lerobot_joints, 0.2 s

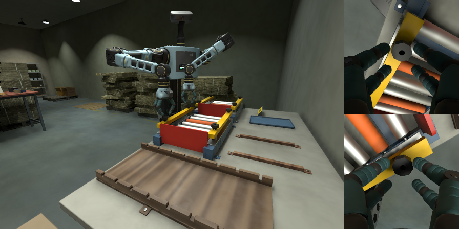R joints 62 91 -80 128 -101 76 -43, 342 -351 153, 0 0 -100, -14 -99 0, 30, tips 19 -23 131, 19 23 131, -19 24 131, -19 -23 131. L joints 111 -9 -115 120 -85 55 172, 214 -65 153, 0 -1 -100, 65 76 0, 31, tips 19 24 131, 19 -24 131, -19 -23 131, -19 23 131. Torso joints 879. Base. Camera 1033 -791 379, -78 55 -28, 58 81 -3
{"right_j1.pos": 62.3, "right_j2.pos": 91.0, "right_j3.pos": -79.9, "right_j4.pos": 128.3, "right_j5.pos": -101.0, "right_j6.pos": 76.0, "right_j7.pos": -43.2, "right_grip.pos": 27, "right_thumb_x.pos": 18.8, "right_thumb_y.pos": -23.1, "right_thumb_z.pos": 131.3, "right_index_x.pos": 18.6, "right_index_y.pos": 23.0, "right_index_z.pos": 131.2, "right_middle_x.pos": -18.6, "right_middle_y.pos": 23.6, "right_middle_z.pos": 131.3, "right_ring_x.pos": -18.6, "right_ring_y.pos": -23.2, "right_ring_z.pos": 130.9, "left_j1.pos": 110.8, "left_j2.pos": -9.2, "left_j3.pos": -115.2, "left_j4.pos": 119.8, "left_j5.pos": -85.0, "left_j6.pos": 55.4, "left_j7.pos": 172.5, "left_grip.pos": 28, "left_thumb_x.pos": 18.7, "left_thumb_y.pos": 23.8, "left_thumb_z.pos": 130.9, "left_index_x.pos": 18.6, "left_index_y.pos": -23.6, "left_index_z.pos": 131.5, "left_middle_x.pos": -18.6, "left_middle_y.pos": -23.4, "left_middle_z.pos": 131.2, "left_ring_x.pos": -18.6, "left_ring_y.pos": 23.4, "left_ring_z.pos": 130.7, "t1.pos": 879.3, "forward.pos": 0.0, "left.pos": 0.0, "turn_left.pos": 0.0}

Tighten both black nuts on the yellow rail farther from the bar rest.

{"right_j1.pos": 62.3, "right_j2.pos": 91.0, "right_j3.pos": -79.9, "right_j4.pos": 128.4, "right_j5.pos": -101.0, "right_j6.pos": 76.1, "right_j7.pos": -43.0, "right_grip.pos": 27, "right_thumb_x.pos": 18.8, "right_thumb_y.pos": -23.7, "right_thumb_z.pos": 131.6, "right_index_x.pos": 18.6, "right_index_y.pos": 23.6, "right_index_z.pos": 131.6, "right_middle_x.pos": -18.6, "right_middle_y.pos": 23.6, "right_middle_z.pos": 131.7, "right_ring_x.pos": -18.6, "right_ring_y.pos": -23.5, "right_ring_z.pos": 131.5, "left_j1.pos": 110.7, "left_j2.pos": -9.3, "left_j3.pos": -115.2, "left_j4.pos": 119.7, "left_j5.pos": -85.1, "left_j6.pos": 55.4, "left_j7.pos": 172.5, "left_grip.pos": 28, "left_thumb_x.pos": 18.7, "left_thumb_y.pos": 23.8, "left_thumb_z.pos": 130.8, "left_index_x.pos": 18.6, "left_index_y.pos": -23.5, "left_index_z.pos": 131.5, "left_middle_x.pos": -18.6, "left_middle_y.pos": -23.3, "left_middle_z.pos": 131.6, "left_ring_x.pos": -18.6, "left_ring_y.pos": 23.8, "left_ring_z.pos": 130.7, "t1.pos": 879.3, "forward.pos": 0.1, "left.pos": 0.0, "turn_left.pos": 0.0}
